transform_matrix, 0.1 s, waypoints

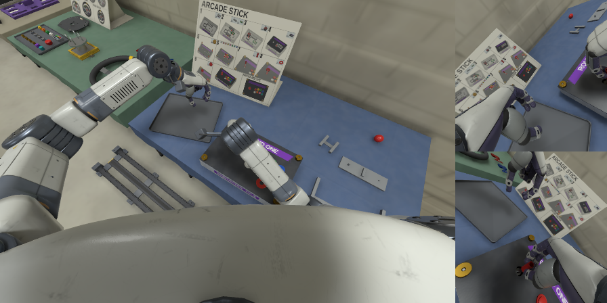R 443 -40 111, 0 0 -100, 99 -11 0, 4, tips 15 37 124, 25 59 125, 6 53 125, -10 43 56, -22 42 51. L 607 83 163, 0 0 -100, -55 83 0, 38, tips 15 -20 125, 24 -73 126, 6 -73 125, -10 -40 66, -21 -39 60. Base. Head -3 62. Camera 114 -3 648, 47 -2 -88, -5 -100 0
right matrix: 0.112 0.994 -0.001 0.443 0.994 -0.112 0.000 -0.040 0.000 -0.001 -1.000 0.111; gripper: 0.004; thumb: 0.015 0.037 0.124; index: 0.025 0.059 0.125; middle: 0.006 0.053 0.125; ring: -0.010 0.043 0.056; little: -0.022 0.042 0.051
left matrix: -0.833 -0.553 -0.003 0.607 -0.553 0.833 -0.001 0.083 0.003 0.000 -1.000 0.163; gripper: 0.038; thumb: 0.015 -0.020 0.125; index: 0.024 -0.073 0.126; middle: 0.006 -0.073 0.125; ring: -0.010 -0.040 0.066; little: -0.021 -0.039 0.060
base: 0.000 0.000 0.000
head: -0.050 1.081

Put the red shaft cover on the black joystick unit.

right matrix: 0.119 0.993 -0.001 0.443 0.993 -0.119 -0.003 -0.040 -0.003 0.000 -1.000 0.111; gripper: 0.000; thumb: 0.016 0.044 0.122; index: 0.022 0.050 0.122; middle: 0.006 0.054 0.125; ring: -0.010 0.042 0.056; little: -0.021 0.041 0.051
left matrix: -0.833 -0.553 -0.003 0.607 -0.553 0.833 -0.001 0.082 0.003 0.001 -1.000 0.163; thumb: 0.016 -0.020 0.125; ring: -0.010 -0.040 0.067
head: -0.056 1.079
